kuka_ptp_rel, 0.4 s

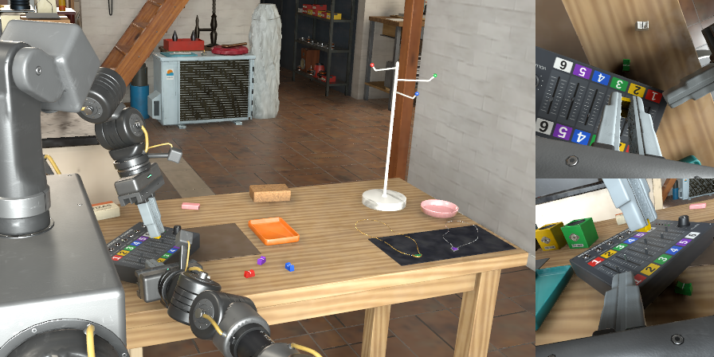R joints 63 -22 -94 85 -8 -14 -115, 278 417 910, -13 98 -15, 99 13 1, 0. L joints 37 118 -31 137 -59 21 -84, 300 481 956, 27 -19 -95, -58 -82 0, 9. Torso joints 616. Camera 43 -731 1483, 36 88 -32, 93 -36 4

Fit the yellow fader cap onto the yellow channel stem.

L: PTP_REL {A1 4.49, A2 1.72, A3 -8.63, A4 1.28, A5 1.88, A6 -0.45, A7 -8.96}
L: GRIP(0.0)
